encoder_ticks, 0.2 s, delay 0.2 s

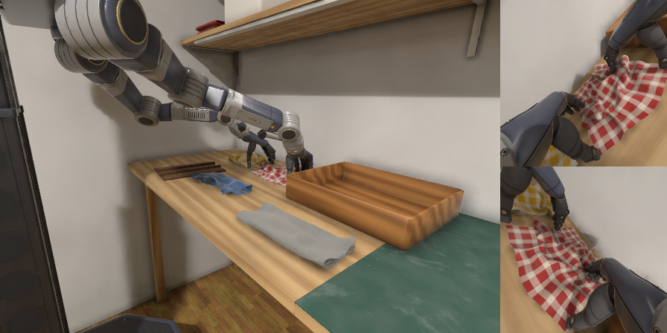R joints -38 71 103 56 -39 -47 -71, 658 -73 778, 6 3 -100, 90 44 7, 92, tips 16 -5 124, 21 102 125, 4 102 125, -13 102 122, -28 100 105. L joints 30 55 -79 68 37 -46 25, 644 109 796, 10 -3 -99, -95 30 -10, 84, tips 15 1 125, 21 -97 126, 4 -99 125, -13 -96 122, -28 -98 106. Torso joints 554. Base. Camera 0 -721 1070, 56 78 -27, 82 -58 1
1618,2857,3219,2686,1606,1510,1237,92,16,-5,124,21,102,125,4,102,125,-13,102,122,-28,100,105,2391,2678,1152,2816,2472,1530,2331,84,15,1,125,21,-97,126,4,-99,125,-13,-96,122,-28,-98,106,554,0,0,2048

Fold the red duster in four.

1618,2856,3219,2686,1610,1511,1234,91,15,-4,124,21,101,125,4,102,125,-13,102,122,-28,102,104,2400,2674,1153,2841,2455,1522,2344,73,15,-4,125,21,-91,126,4,-91,125,-13,-92,122,-28,-92,108,554,0,0,2048
